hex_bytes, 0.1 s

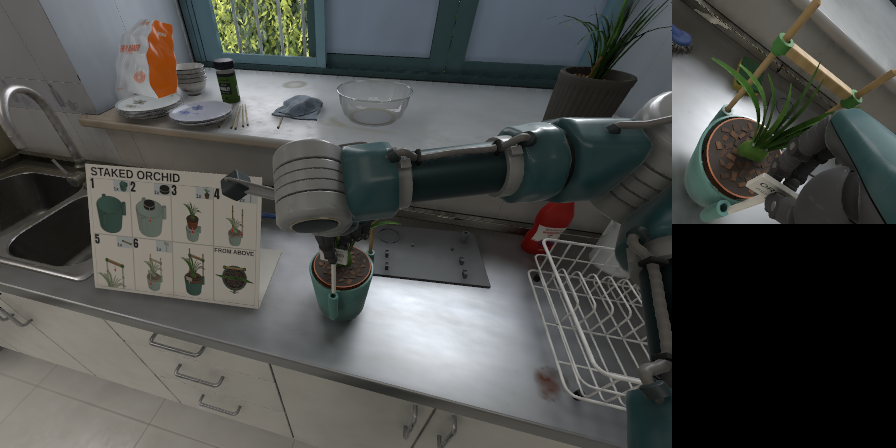R -3 344 336, 1 100 1, 30 -2 95, 0, tips 15 38 124, 24 53 125, 6 53 125, -10 43 56, -22 42 51. Base. Head -5 40. Camera 589, 0 64 77, 100 0 0

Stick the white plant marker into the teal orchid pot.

81980A82D7E37FD7C8FFF800800800800800800800800800800800800800800800800800800800800
